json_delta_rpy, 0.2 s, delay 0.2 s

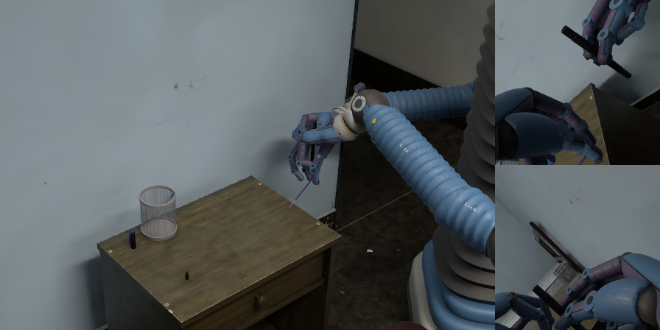R 589 -9 584, 9 100 1, 100 -9 0, 6, tips 15 31 144, 24 52 143, 7 52 142, -10 36 58. L 588 111 552, 14 16 -98, -90 43 -6, 9, tips 21 -35 144, 24 -52 141, 6 -67 142, -9 -32 70. Camera 628 1658 1560, 6 -84 -54, -100 -9 2

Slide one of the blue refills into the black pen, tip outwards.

{"right": {"grip": 0.00}, "left": {"position": {"x": 0.1, "y": -9.6, "z": 18.7}, "rotation": {"roll": -7.0, "pitch": 0.6, "yaw": 3.8}, "grip": 0.05}}
